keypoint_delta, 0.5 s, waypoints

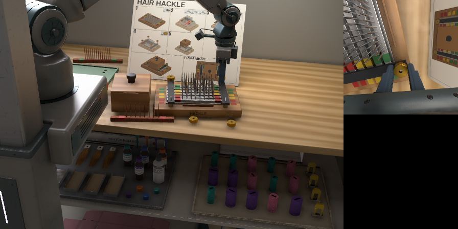R 186 649 1411, 0 100 0, 15 0 99, 26. Base. Camera 716, 1 49 87, 100 -2 0

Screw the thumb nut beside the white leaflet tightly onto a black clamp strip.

R499500499486500542511501459 B500500500
